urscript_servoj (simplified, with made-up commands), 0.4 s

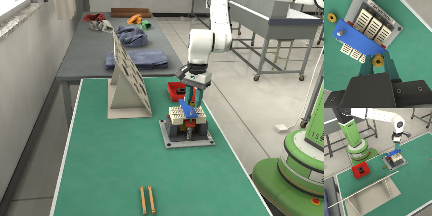R joints 50 92 -115 106 85 -65 -149, 845 -70 162, 0 0 -100, -43 90 0, 26. Torso joints 528. Base. Camera 1410 636 639, -46 -74 -49, -86 50 4
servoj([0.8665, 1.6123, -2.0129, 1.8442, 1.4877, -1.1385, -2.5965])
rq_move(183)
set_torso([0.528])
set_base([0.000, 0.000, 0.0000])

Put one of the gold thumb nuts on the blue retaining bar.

servoj([0.8454, 1.6052, -2.0059, 1.8215, 1.4874, -1.1376, -2.6533])
rq_move(255)
set_base([0.000, 0.000, 0.0001])
